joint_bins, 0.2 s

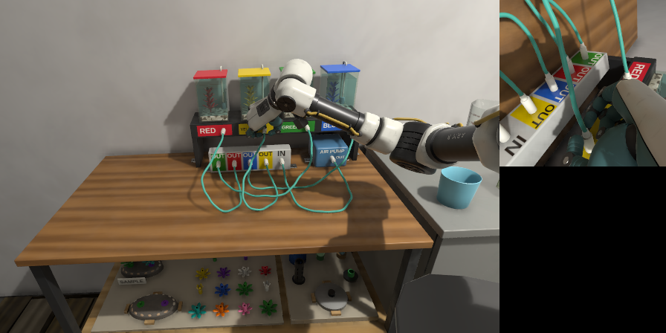R joints 25 58 101 38 -79 -35, 510 -578 119, 7 -66 -75, 89 39 -26, 5, tips 25 33 105, 18 63 107, 7 44 66, -10 43 58, -22 40 53. Torso joints 247. Base. Camera 262 221 466, 31 -82 -48, -94 -34 -4

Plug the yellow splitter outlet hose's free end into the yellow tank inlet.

126 127 131 124 127 134 20 127 127 129 128 128 128 128 128 131 128 126 130 128 128 128 128 128 128 128
